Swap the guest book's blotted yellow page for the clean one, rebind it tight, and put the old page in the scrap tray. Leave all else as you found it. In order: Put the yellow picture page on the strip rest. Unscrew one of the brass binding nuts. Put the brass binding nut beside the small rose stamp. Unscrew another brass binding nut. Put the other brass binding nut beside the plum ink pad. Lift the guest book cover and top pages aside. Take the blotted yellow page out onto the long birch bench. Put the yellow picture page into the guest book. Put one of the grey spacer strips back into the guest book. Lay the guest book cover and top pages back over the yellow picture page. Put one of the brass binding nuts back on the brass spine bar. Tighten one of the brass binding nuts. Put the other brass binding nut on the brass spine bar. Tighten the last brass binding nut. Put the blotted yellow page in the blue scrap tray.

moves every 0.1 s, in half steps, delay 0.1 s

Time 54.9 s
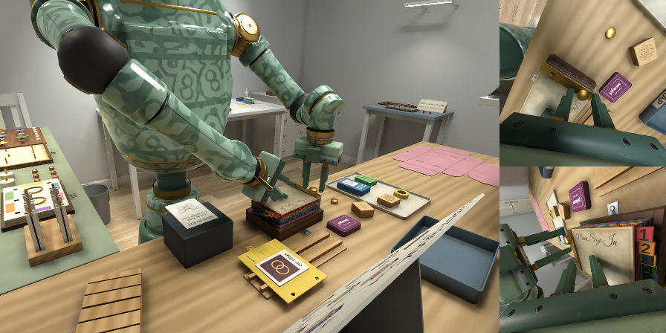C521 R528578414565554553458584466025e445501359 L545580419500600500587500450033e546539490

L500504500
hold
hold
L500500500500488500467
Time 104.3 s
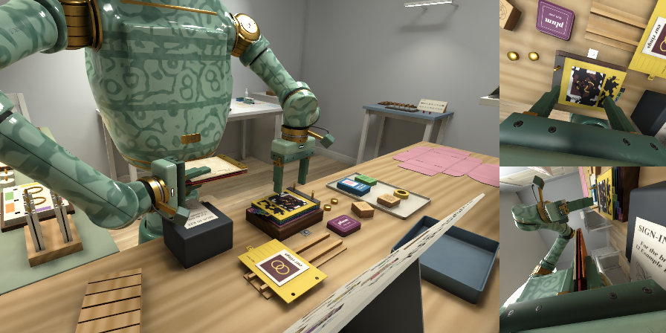C521 R478561398562504578497600497012e400503344 L528577416499600500423499436080e547537485

L500500502
hold
hold
hold
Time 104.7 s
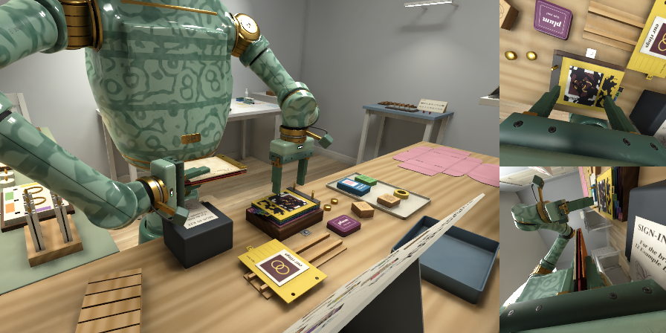C521 R478561398562504579497600497012e400503344 L528577415499600500423499436080e546538484

hold
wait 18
L500516502502502500500
L500534502
L498538500
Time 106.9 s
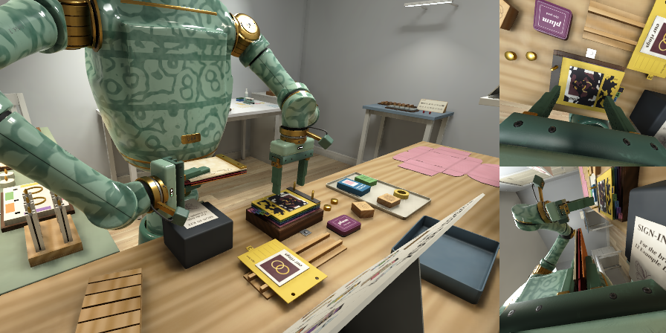C521 R478561398562504579497600497012e400503344 L528580416499600501423500437080e545539485

L498534500e477522507
L500524502e481516505
L500516502
hold
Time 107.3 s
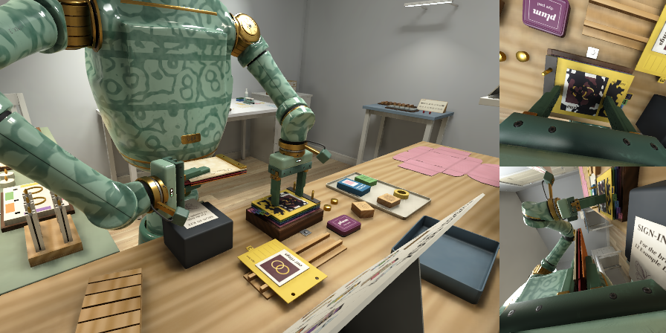C521 R478561398562504578497600497012e400503344 L528586416499600501423500437080e541543486

L500502500
hold
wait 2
L500500500500500500460
L500500500500500500460
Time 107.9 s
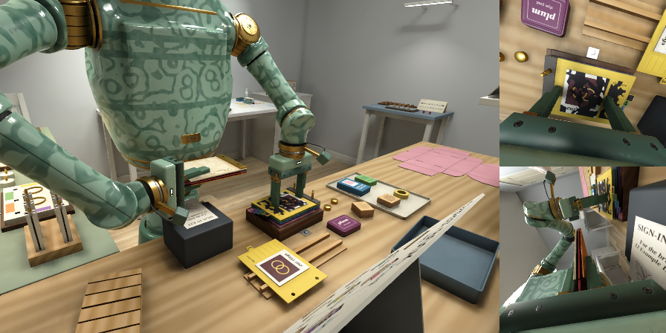C521 R478561398562504579497600497012e400503344 L528587416499600501423500437080e541543486

L500502500500500500460
L500502502500500500490
L500498502500500500490
L500488502500500500490
L498476500
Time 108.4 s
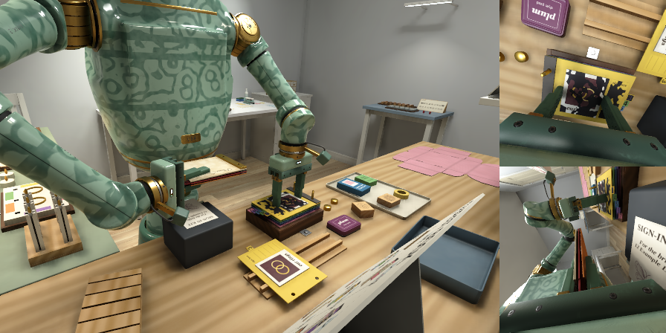C521 R478561398562504579497600497012e400503344 L528586416499600500423500437071e542542486

L498470500
L500468500
L500468502
L501470504
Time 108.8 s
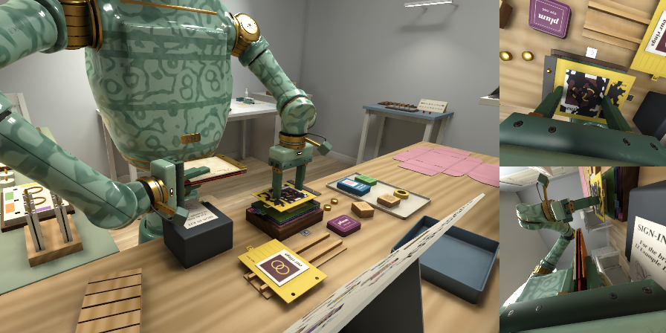C521 R478561398562504579497600497012e400503344 L528579416499600500422500437071e545539484

L504474513
L509478521
L515488536500498500500e512494532
L520496545
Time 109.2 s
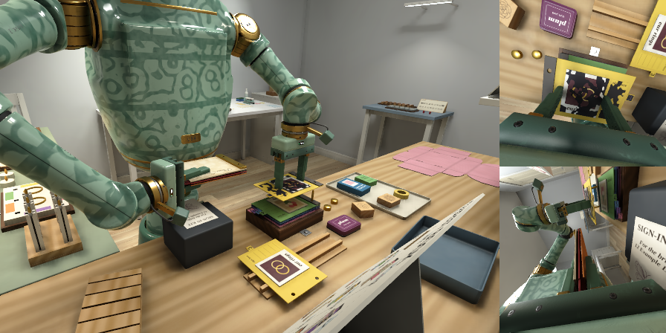C521 R478561398562504579497600497012e400503344 L530575420499600500423500436071e549536488

R500498502 L521500551500498500500
L521500551502498500500
L521500549502498500500
L521500549500498500500e502492555
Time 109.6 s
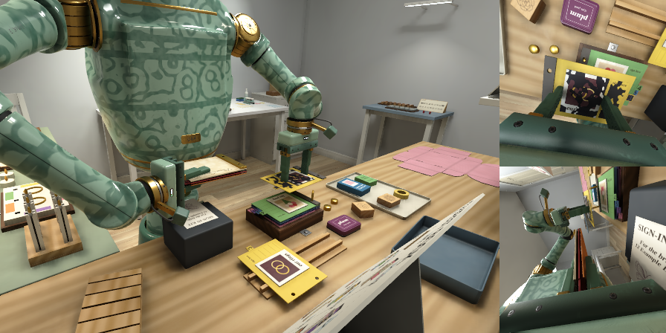C521 R478561398562504579497600497012e400503344 L534575430499600500424500435071e551535497

L523500552500498500500e500492557
L523500552
L523500552500498498500
L521500549500496498500
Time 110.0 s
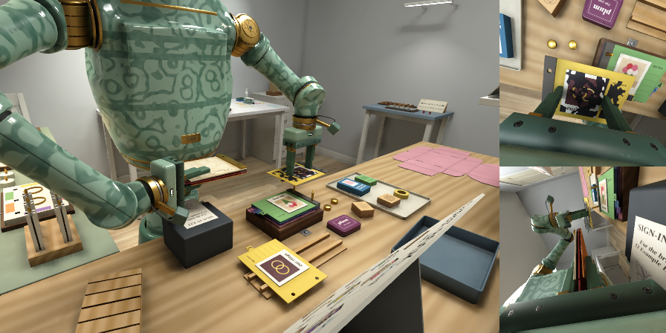C521 R478561398562504579497600497012e400503344 L540575442500600500425500434071e552531513

L521500549
L521500549502498500500
L521500551e497474554
L521504551500498500500e492474555
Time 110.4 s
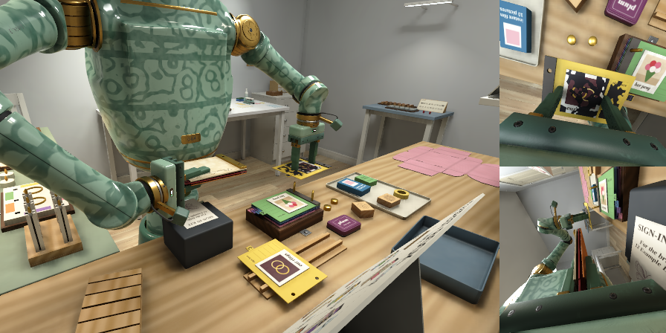C521 R478561398562504579497600497012e400503344 L544575453500600501426500433071e552525525

L520516545500496500500e489480549
L517532535
L509550519
L503560506
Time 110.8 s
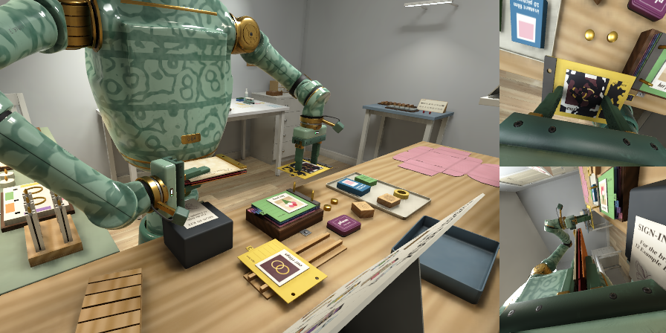C521 R478561398562504578497600497012e400503344 L548582461499600501427500432071e548524533

L500564500
L500562500
L498556502
L498546500
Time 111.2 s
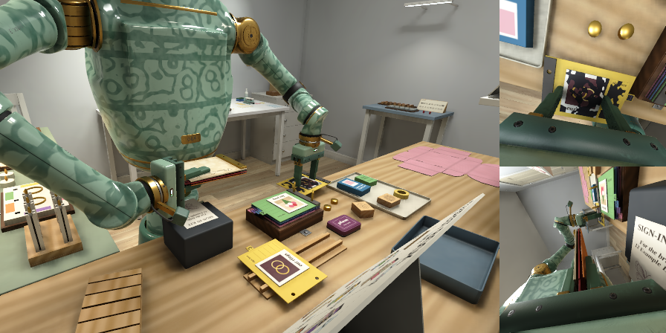C521 R478561398562504579497600497012e400503344 L548596461499600501427500432071e543531532

L500532500
L500520500e486514498
hold
L500506502
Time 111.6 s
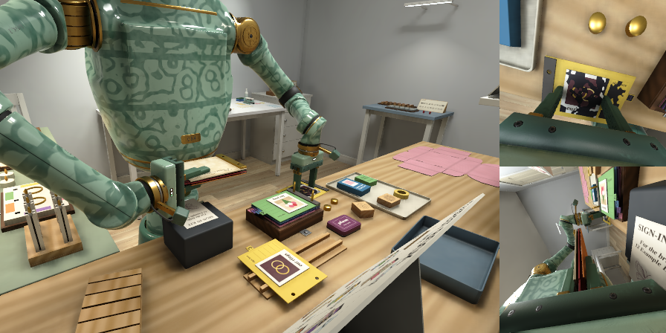C521 R478561398562504579497600497012e400503344 L548600461499600500427500432071e541533531

hold
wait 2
L500506502500500500510
L500506502500500500509
hold
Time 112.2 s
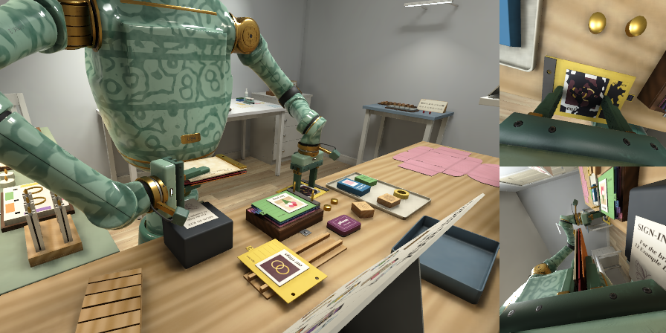C521 R478561398562504579497600497012e400503344 L548600461499600500427500432080e541533531

hold
L498494500
L498474500
L494448485500506500500
L489432462500518500500
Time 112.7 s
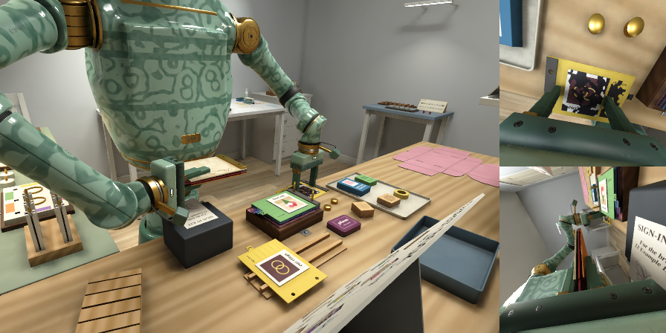C521 R478561398562504579497600497012e400503344 L548596460499600500427500432080e543531531

L483426445500528500500
L481424437500532500500
L480434429500534500500
L475454418502540500500e517518403
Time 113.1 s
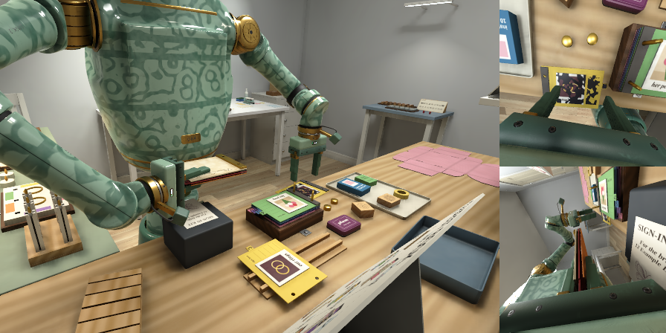C521 R478561398562504579497600497012e400503344 L544580448500600500414500449080e550531517

L472474407502546500500e504524396
L471488401500548502500e492524394
L471496401500548502500e484522397
L471500403498548500500e476520398
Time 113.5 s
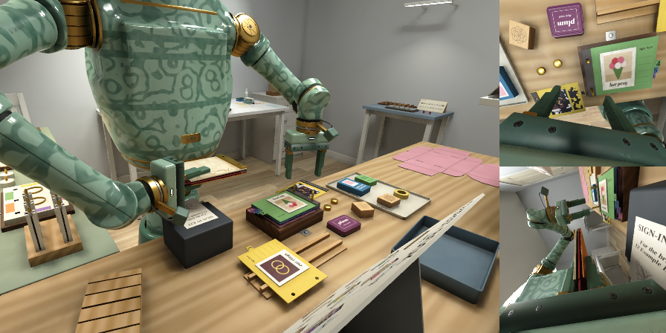C521 R478561398562504579497600497012e400503344 L538575427499600501402499481080e549536494

L469504401498548500500e467516401
L469510401498548500500e457514403
L471516401498548500500e448512408
L473520403498548500500e446506412
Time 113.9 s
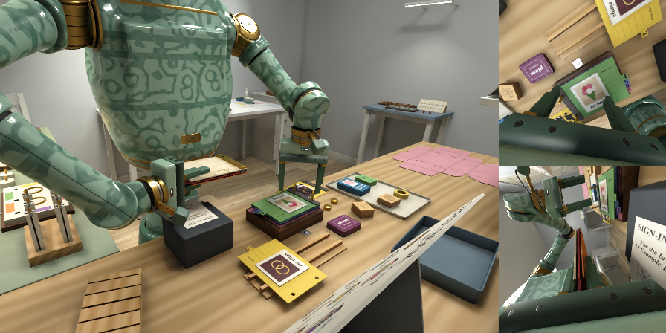C521 R478561398562504579497600497012e400503344 L532577405499600501402499518080e540539472

L471520403498548500500e445498414
L471520401498550500500
L473522401498548500500
L473526403496546499500
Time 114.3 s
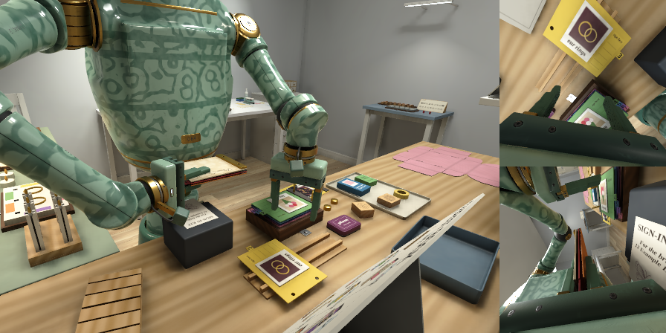C521 R478561398562504579497600497012e400503344 L526581384499600502415498553080e529535452

L474526412496542499500
L478524422498536500500
L486518443498526500500
hold
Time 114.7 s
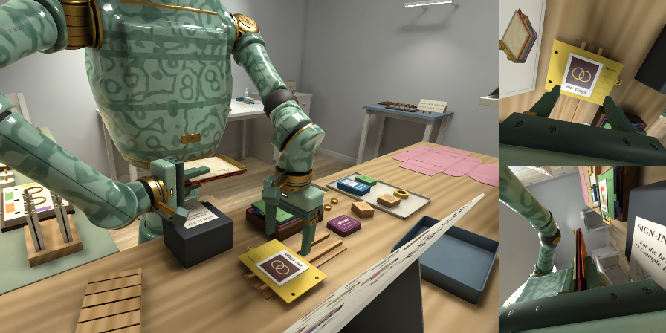C521 R478561398562504578497600497012e400503344 L520586366499600502435498576080e519523436

L501504496496502499500
hold
hold
hold
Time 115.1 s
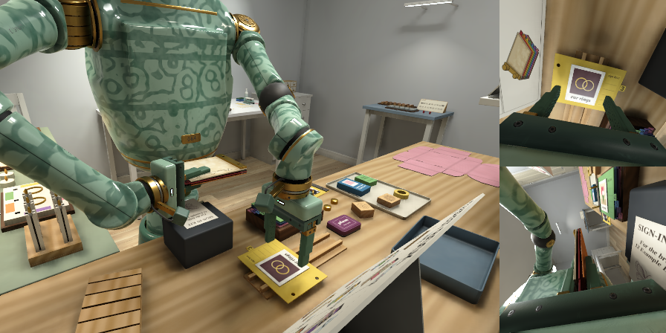C521 R478561398562504579497600497012e400503344 L520587364500600501437499578080e519524436

hold
hold
hold
hold
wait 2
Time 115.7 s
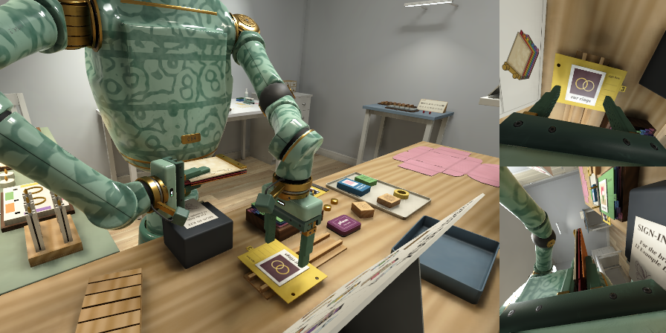C521 R478561398562504579497600497012e400503344 L520587364500600501437499578080e519524436

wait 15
L496514501
L494530501502502498500
L494536501
L496532499
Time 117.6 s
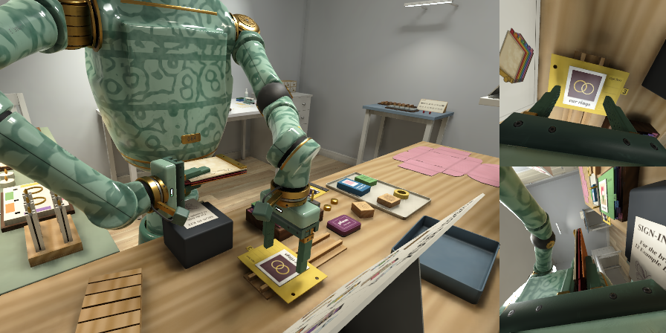C521 R478561398562504579497600497012e400503344 L519593364500600502438499578080e516523434

L500524500
L500514500
L500506500
hold
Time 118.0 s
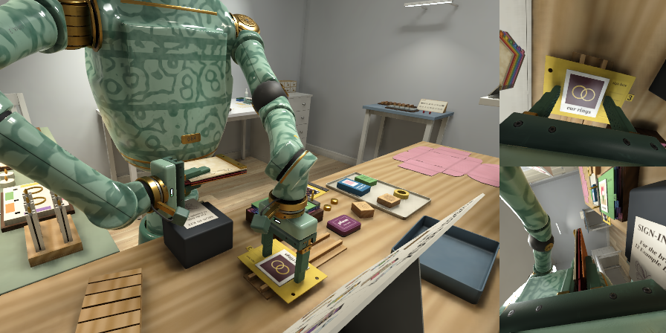C521 R478561398562504579497600497012e400503344 L519596364500600502438499578080e514522433

hold
L500500502
L500500502500500500460
L500500502500500500460
L500500502500500500460
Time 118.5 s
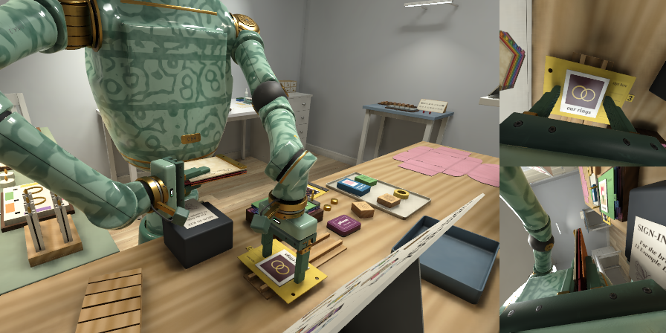C521 R478561398562504579497600497012e400503344 L519596364500600501438499578071e514522433

L500500502500500500490
L500498500500500500490
L499488496500500500490
L499472496500496500500
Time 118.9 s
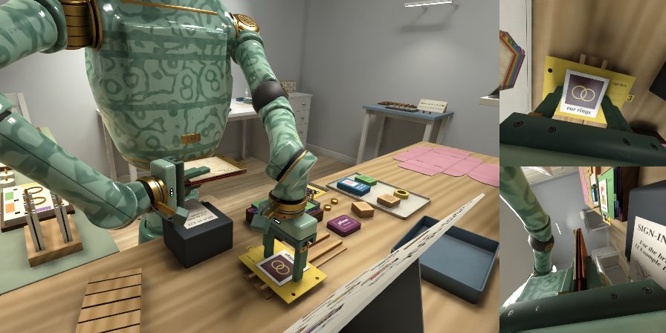C521 R478561398562504579497600497012e400503344 L519596364500600502438499578071e514522433

L497452508500488500500
L499438524500476500500
L498434542500460500500
L499438554500448500500e534538549
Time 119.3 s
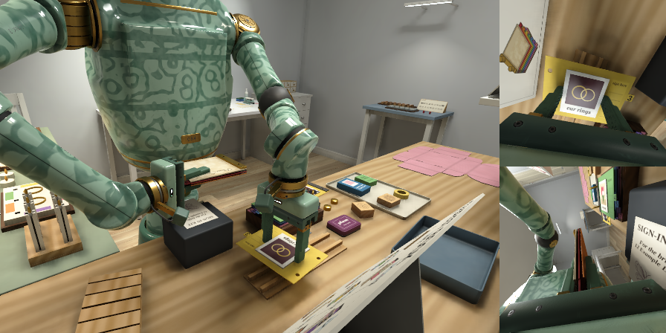C521 R478561398562504579497600497012e400503344 L519583368501600501424500565071e520528440

L500454557500446500500e526536546
L498474556502446500500
L498490556502444500500
L496496558502442500500
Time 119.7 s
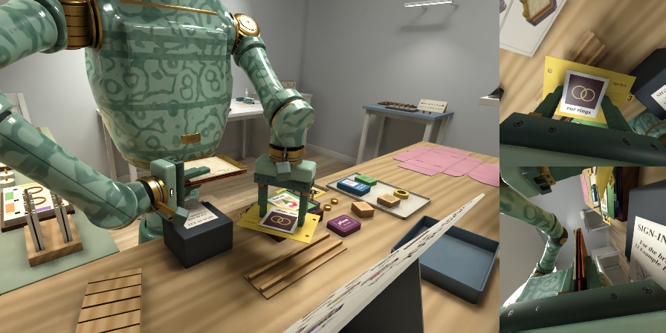C521 R478561398562504579497600497012e400503344 L519577380501600501405501530071e525536450

L498498558500442500500
L498498558500442500500e540510548
L498498558502444502500e560490547
L498500558502444502500e558486544
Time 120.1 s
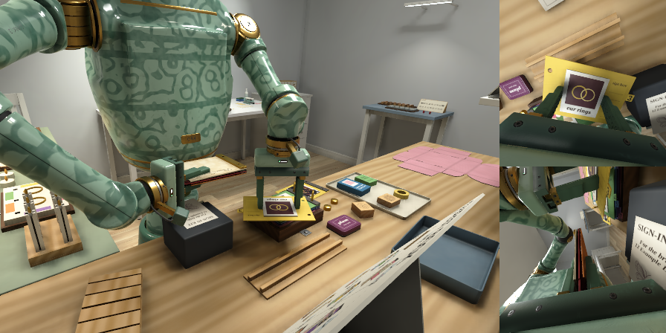C521 R478561398562504579497600497012e400503344 L519576392501600501401501487071e533539461

L498500558502442502500e544494545
L496500558500442500500e534498545
L496498556500444500500e528498544
L497498550502450500500
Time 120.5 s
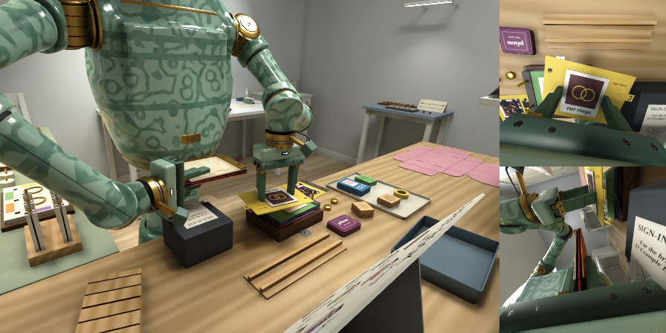C521 R478561398562504579497600497012e400503344 L518576404501600500415501447071e541538471

L500500532502470502500
hold
hold
hold
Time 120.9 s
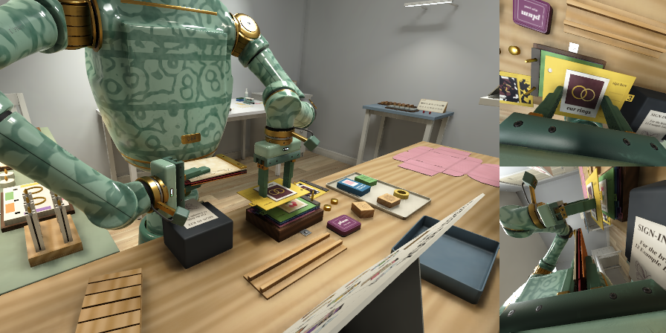C521 R478561398562504579497600497012e400503344 L518576408500600501423501436071e543538474

hold
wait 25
L512500512
L527500524
L534500529500502498500
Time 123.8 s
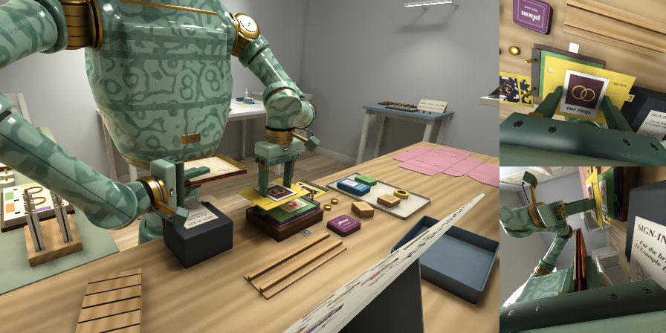C521 R478561398562504579497600497012e400503344 L520576410500600501423501437071e544537477

L534500529e511500534
L527504522
L518510515
L509512507
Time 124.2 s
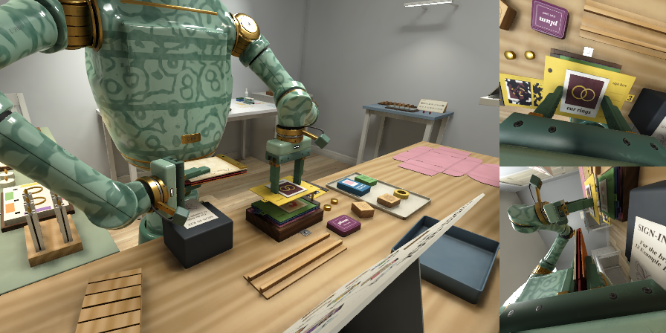C521 R478561398562504579497600497012e400503344 L527577415501600501422501437071e546538483

L501512504
L498512502
L498512500
L500512500
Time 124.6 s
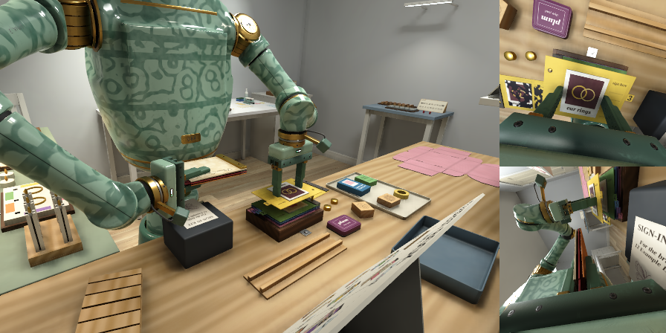C521 R478561398562504579497600497012e400503344 L527580416501600502422502437071e544539484

L500510500
L500506500
hold
hold
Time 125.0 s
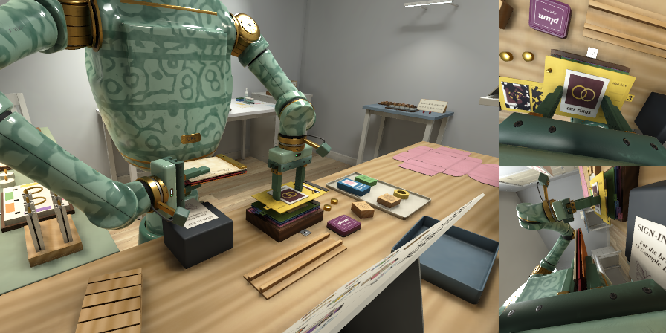C521 R478561398562504579497600497012e400503344 L527582416501600502422502437071e544540484

hold
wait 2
L500510502
L500522502
L500522500
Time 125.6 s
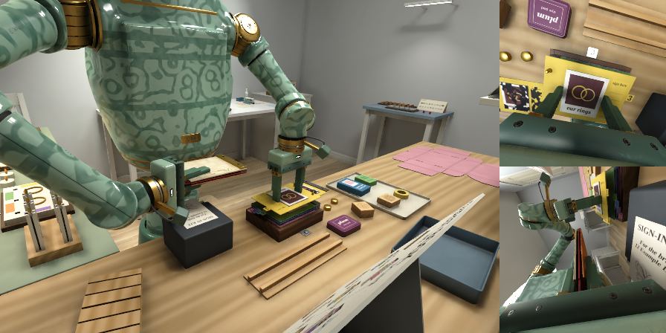C521 R478561398562504579497600497012e400503344 L527584416501600502422502437071e543541485

L500518500e485514506
hold
hold
hold
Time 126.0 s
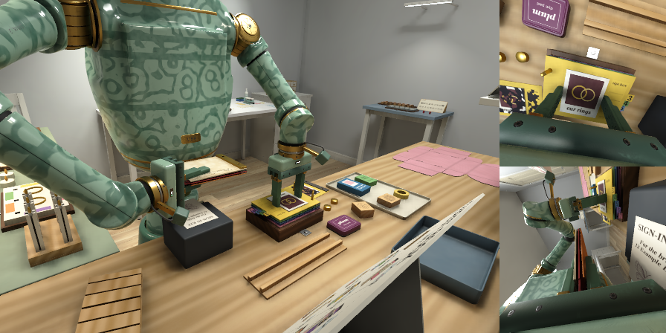C521 R478561398562504579497600497012e400503344 L528586416500600501422501437071e541543485

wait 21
L500502502500500500510
L500502502500500500509
hold
L498502500
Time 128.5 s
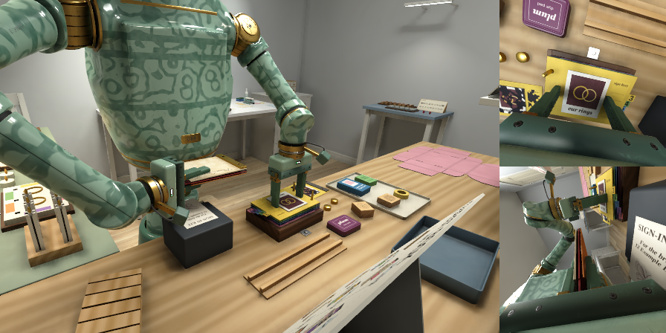C521 R478561398562504579497600497012e400503344 L528586416500600501422501437080e541543486

L498492500
L498472502
L501454506
L508448515
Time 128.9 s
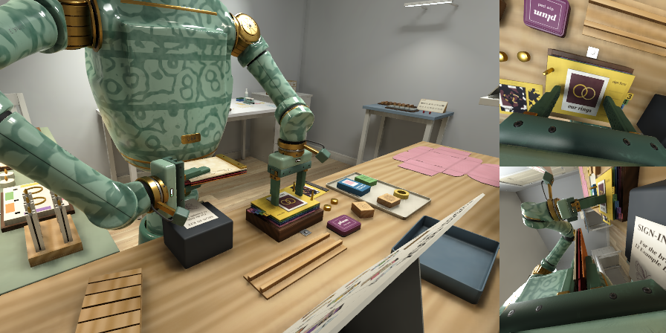C521 R478561398562504579497600497012e400503344 L527583416500600501422501437080e544540485

L519458535
L536478562500498500500e526482562
L547494583500496500500e518488589
L550500592500496500500e515484599
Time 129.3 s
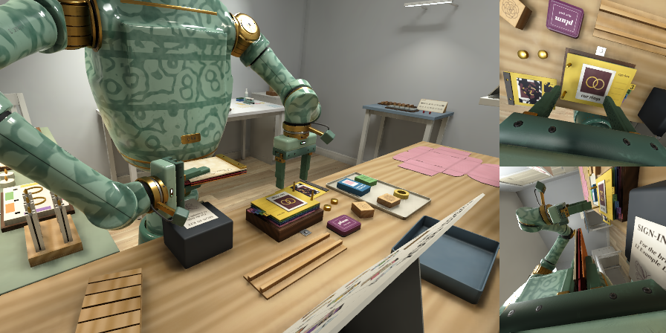C521 R478561398562504579497600497012e400503344 L533575426501600501423501436080e550536497

L550500590502496500500e511476598
L550504588502496500500e504470600
L548514587e497470596
L549528586500498500500e487472593
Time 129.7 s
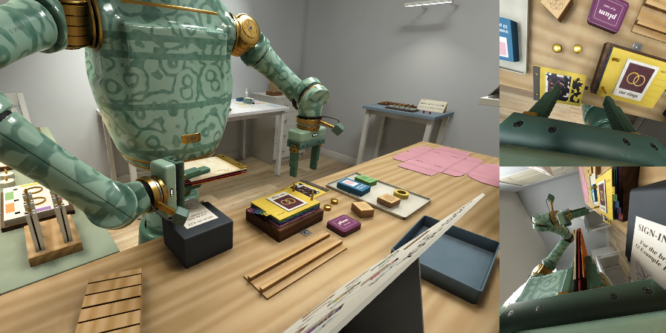C521 R478561398562504579497600497012e400503344 L544576445500600501425501434080e551530519

L547538581500496500500e482472584
L546544579e482470574
L542546574500498498500e481470562
L537542566500498498500
